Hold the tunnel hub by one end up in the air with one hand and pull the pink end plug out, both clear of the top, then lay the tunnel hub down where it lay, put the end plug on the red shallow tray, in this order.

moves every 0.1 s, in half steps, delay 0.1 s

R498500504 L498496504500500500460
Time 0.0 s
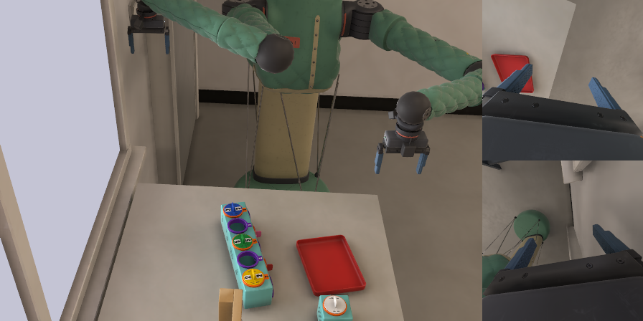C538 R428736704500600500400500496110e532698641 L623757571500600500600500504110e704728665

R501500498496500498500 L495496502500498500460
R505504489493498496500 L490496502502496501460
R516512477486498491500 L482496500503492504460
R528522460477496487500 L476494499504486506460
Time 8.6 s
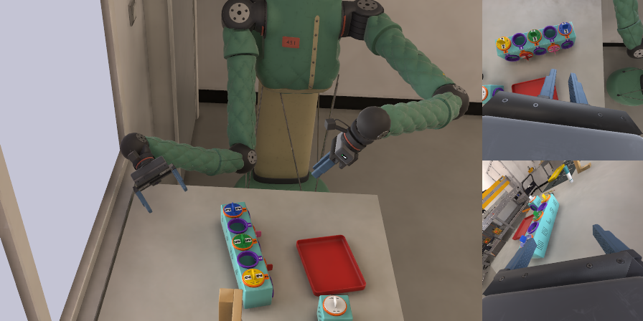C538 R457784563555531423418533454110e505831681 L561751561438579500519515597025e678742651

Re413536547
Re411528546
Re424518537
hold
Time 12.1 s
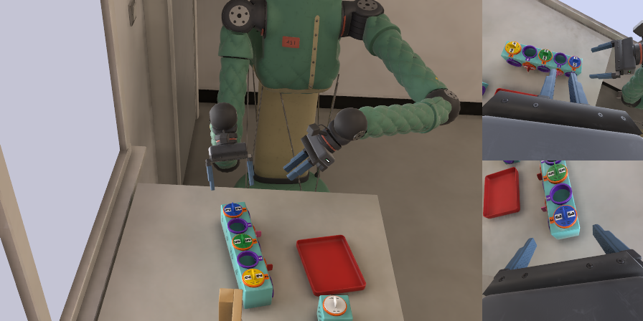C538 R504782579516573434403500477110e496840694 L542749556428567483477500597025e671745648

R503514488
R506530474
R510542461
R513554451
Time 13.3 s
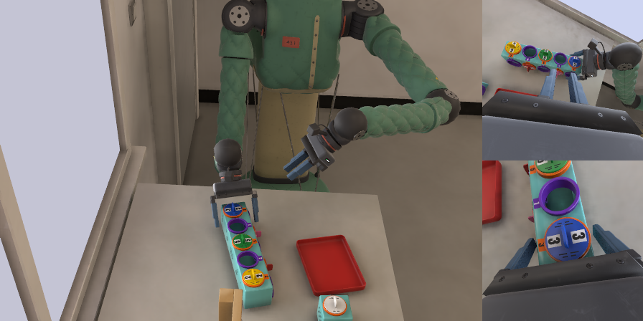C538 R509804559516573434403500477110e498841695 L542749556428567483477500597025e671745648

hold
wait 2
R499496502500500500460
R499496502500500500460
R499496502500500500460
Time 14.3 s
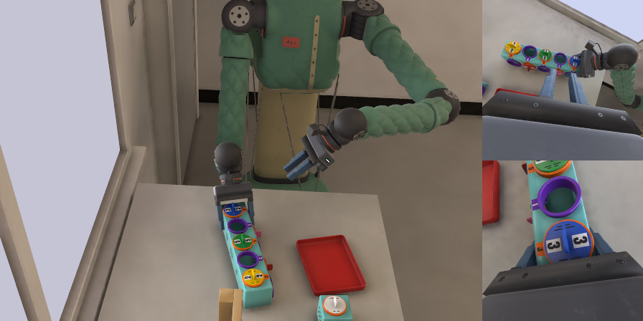C538 R509805559516573434403500477081e498841695 L542749556428567483477500597025e671745648

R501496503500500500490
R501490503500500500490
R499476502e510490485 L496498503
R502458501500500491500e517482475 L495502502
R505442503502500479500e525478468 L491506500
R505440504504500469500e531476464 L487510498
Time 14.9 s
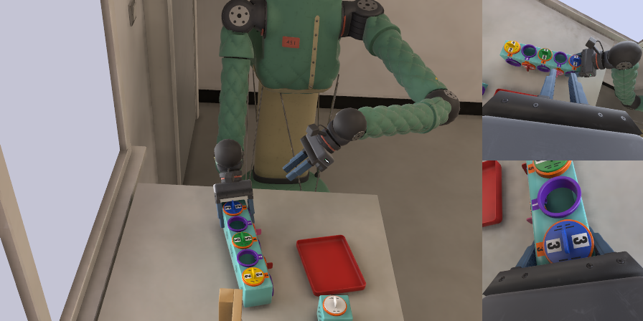C538 R509800559519573435403504477082e501839691 L541749556428567483477500597025e670745648

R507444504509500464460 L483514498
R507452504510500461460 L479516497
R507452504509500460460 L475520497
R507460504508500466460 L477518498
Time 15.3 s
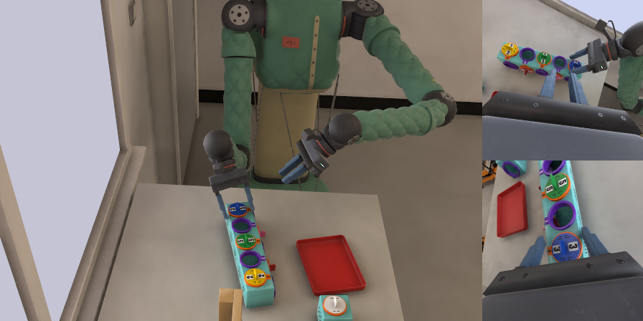C538 R510789559537570439407531478052e509834685 L537753554428567483477500597025e667747647

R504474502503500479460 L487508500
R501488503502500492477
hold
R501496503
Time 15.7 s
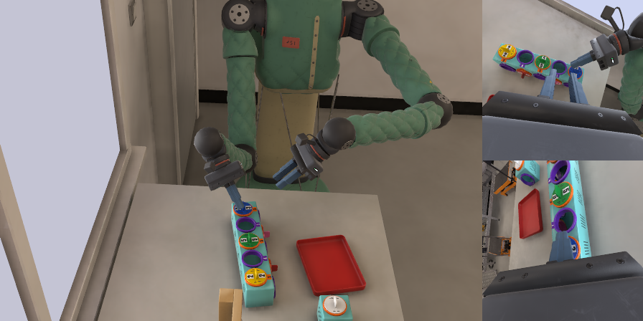C538 R511785559546566441412543479000e512832683 L535755554428567483477500597025e665748647

hold
R501494503499500502540
R500488504499502506540
R500482504498502513540
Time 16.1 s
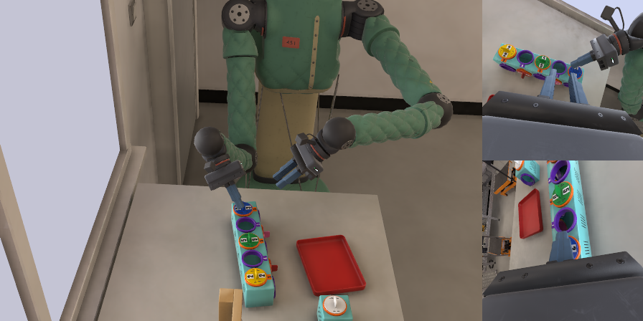C538 R511785559545566440412542479010e511832683 L535755554428567483477500597025e665748647

R504478506496504518540
R507478508496504522540
R511484510494504526540
R511490510494506526530
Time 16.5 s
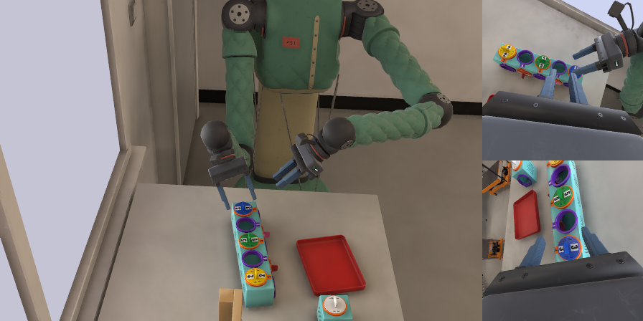C538 R512782560534570438406529481090e508832682 L535755554428567483477500597025e665748647

R510494512495506529500
R512498512496506527500
R510502512496504527500
R508522506496504522500
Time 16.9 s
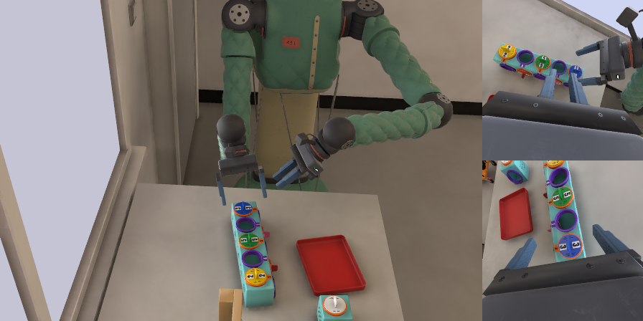C538 R514781562518573434402510484110e503833684 L535755554428567483477500597025e665748647

R507554499497502514500
R505574494499502506500
R503578495499500502500
R500562496
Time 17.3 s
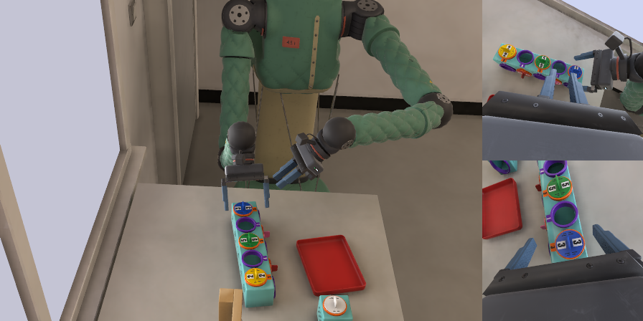C538 R516793561509573433401500486110e501839691 L535755554428567483477500597025e665748647

R502550496
R502534496
R501526498e509506509
R500518500
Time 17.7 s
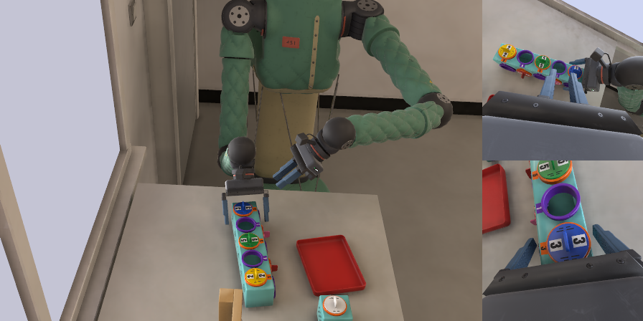C538 R516803560510573432401500486110e502842696 L535755554428567483477500597025e665748647

hold
hold
hold
hold
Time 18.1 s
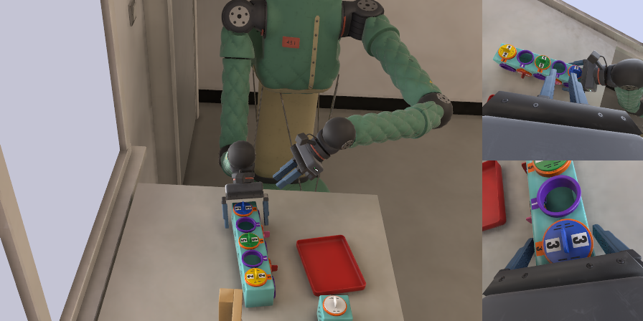C538 R516805560510573432401500486110e502842696 L535755554428567483477500597025e665748647

R499496502500500500460
R499496502500500500460
R499496502500500500460
R501498503500500500460
R501498503500500500460
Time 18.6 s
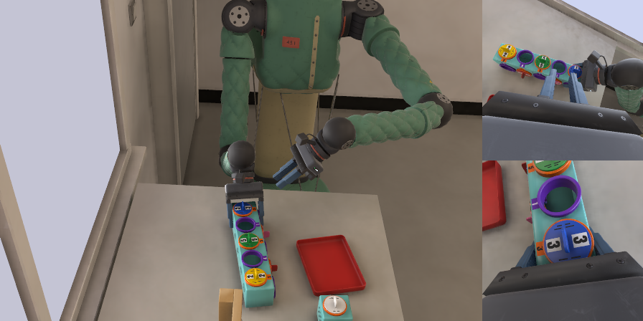C538 R516805560510573433401500486081e502842696 L535755554428567483477500597025e665748647

R501498503500500500490
R501492503500500500490
R501484503500500500490
R499468502
R500452500
R500448500
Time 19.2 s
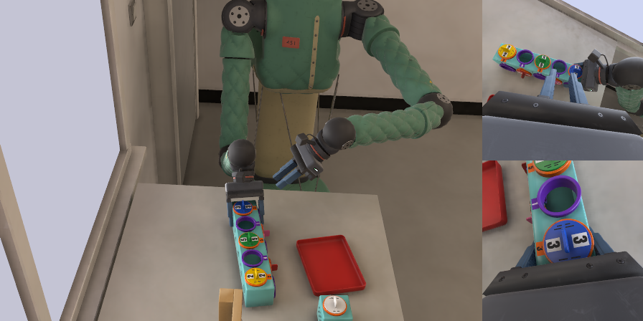C538 R516802560510574434401500486081e502840693 L535755554428567483477500597025e665748647

R501458503496500500500
R501474503
R501484503496500500500
hold
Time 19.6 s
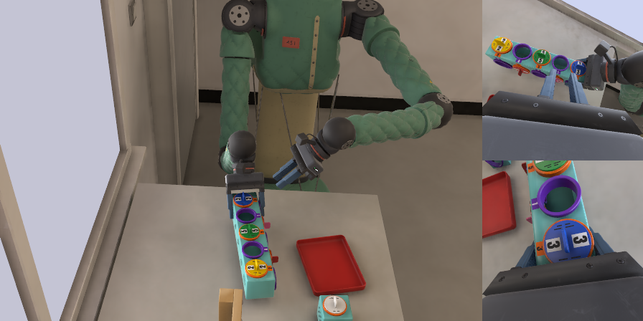C538 R516795560510574433401500486081e502838690 L535755554428567483477500597025e665748647

hold
hold
R501492503496500494500 L501498503
R501486503496500489500
R504478502501500480500 L503500504500502500500
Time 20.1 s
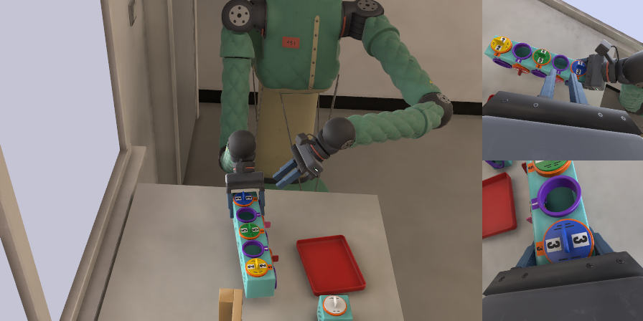C538 R516795560511573433401502486081e503839691 L535755554428567483477500597025e665748647

R505470503502500472500 L504500502500504500500
R507466504501500465500 L504502500500504500500
R507464504500502462500 L505502498500504500500
R508460502503502462500 L506504501500506500500
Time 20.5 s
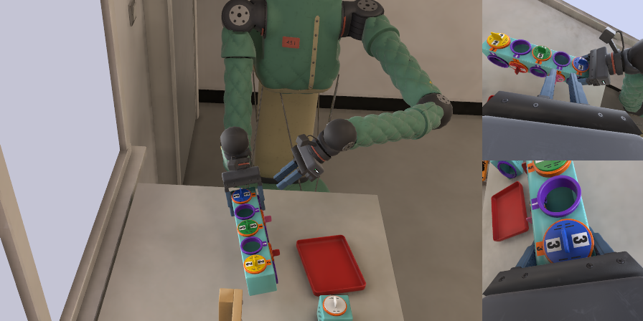C538 R517790561527571435404523486081e510836688 L536756554427567485480500598025e665749647

R508458502502500463500 L508506502500506500500
R507458504503500462500 L506506501500506500500
R505460503503500462500e548476479 L507504499500504500500
R504462502501500465500 L504502500500504500500
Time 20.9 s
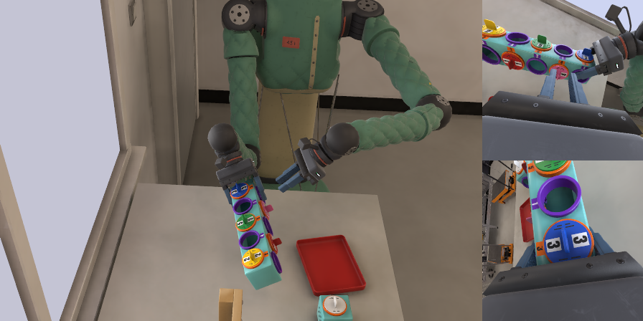C538 R518782561545564438414549488081e519832683 L537758553427567488484500599025e665750647

R505466503500500469500 L504502502
R503472504500502478500e512488488 L501500503500502500500
R503480504501502485500e494494490
Re487498494
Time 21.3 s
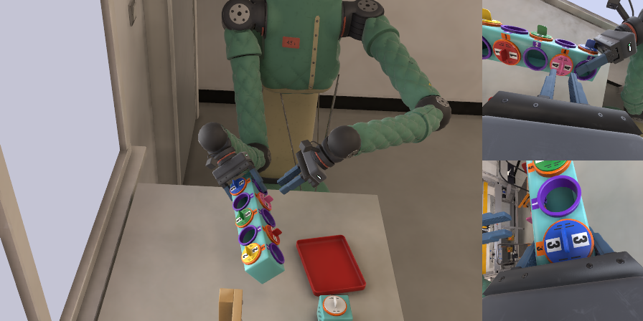C538 R519777561556556439425565490081e523830681 L538759553427567489485500599025e665751647

L499496502
R499494502
R499494502496498498500 L501496503
hold
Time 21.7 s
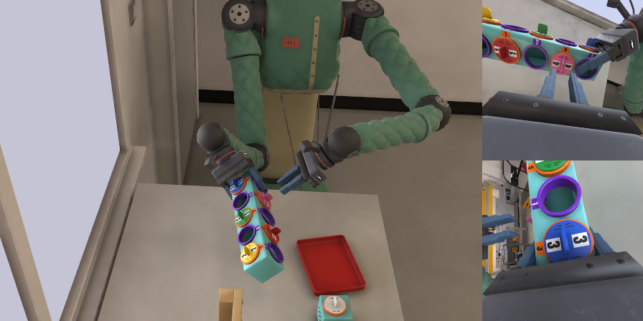C538 R519776561558554439426567490081e523830681 L538759553427567489485500599025e664751647

hold
L492504503
L484512501
L474520498
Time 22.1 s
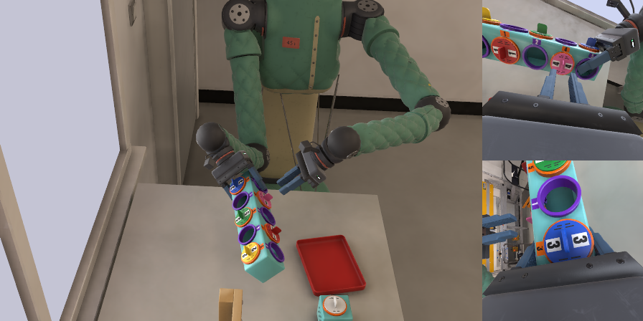C538 R519776561558554440427567489081e523829681 L536760553427567490485500599025e663751647

L470522497
L472522498
L476518499
L479514501
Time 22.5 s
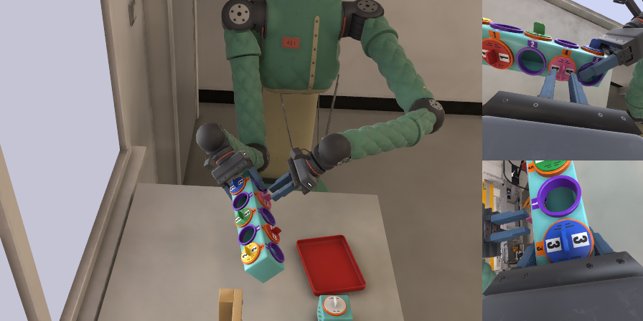C538 R519776561558554440427567489081e523829681 L531765552427567490485499599025e659753646

L484510501
L493504501
hold
hold
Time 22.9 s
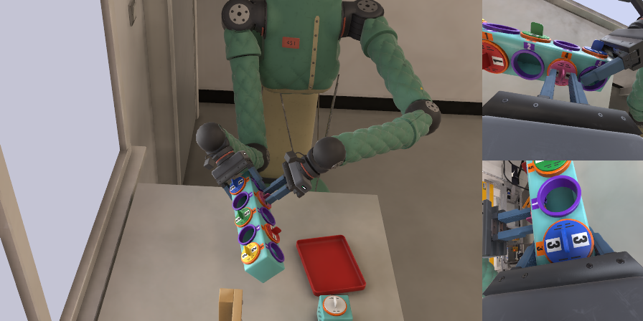C538 R519776561558554440427567489081e523830681 L529767551427567490485500599025e657754645

hold
hold
L501496503498500499475
hold
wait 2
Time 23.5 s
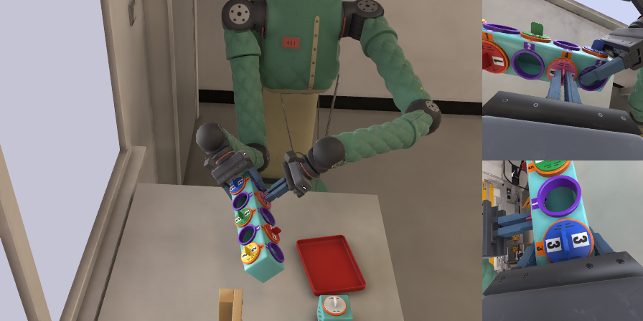C538 R519776561559554440427567489081e523830681 L529767551427567489485500599002e657754645

hold
L507492504
L513486504
L520480505
L523476507
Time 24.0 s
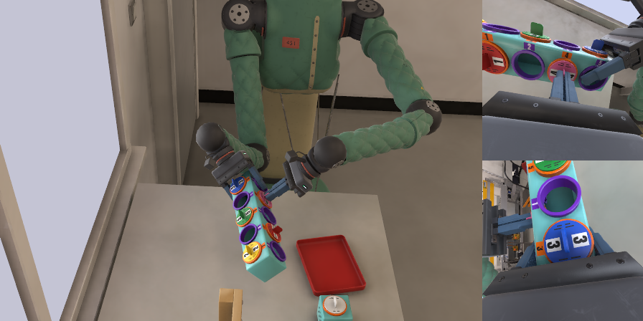C538 R519776561559554440427567489081e523829681 L530766551427567489485500599002e659753646

R501494503 L526472506
L530468506
L529468505
L523476507
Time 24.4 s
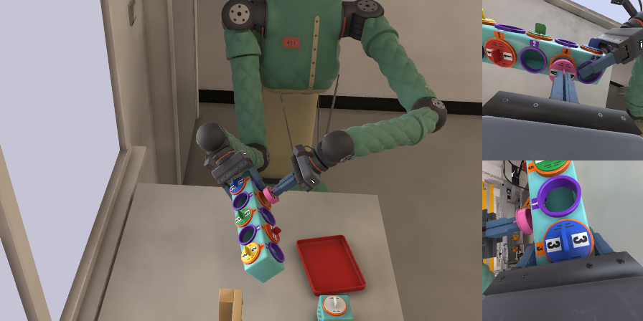C538 R519776561558554440427567489081e523830681 L536761552427567489485500599002e663751647

L511486505
hold
hold
R497500501496500505500 L504500500501500498500
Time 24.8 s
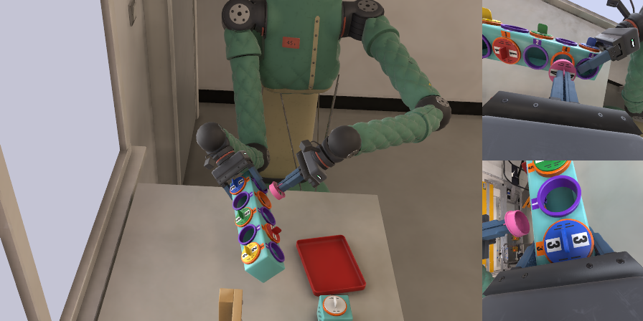C538 R519776561558554440427567489081e523830681 L538759553427567489485500599002e664750647

R495506502496500509500 L511504496501500494500
R490516502494498517500 L523510489503500486500
R487524500492496525500 L531518482503500479500
R483534498491496533500 L542526474504500473500
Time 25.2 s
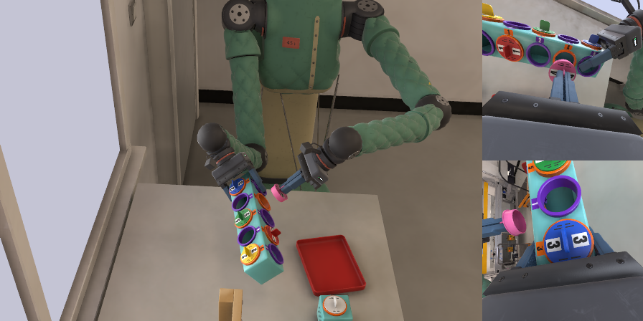C538 R518779561554558439421560487081e518832683 L541761551431572490486500599002e664747646

R480536499491496536500 L545534471504500469500
R480538499491496538500 L552538467504500464500
R480536499491496536500 L553540468504500464500
R481536498490496535500 L554542471503500466500
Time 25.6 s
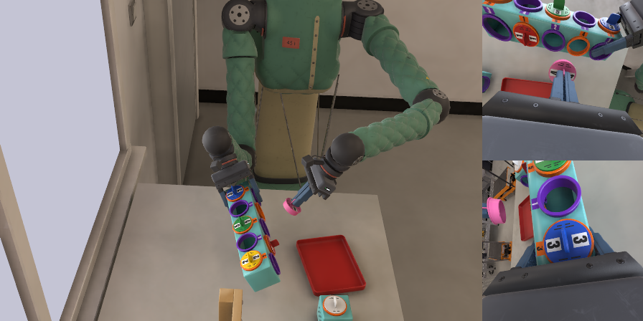C538 R514788560539568437409537483081e507836686 L551769544449586493486500599002e659740644

R480536499490496535500 L555544469503500466500
R485532499491496531500 L553546468503500466500
R487526500493496528500 L552548470503500466500
R489524499494496522500 L552552470504498464500
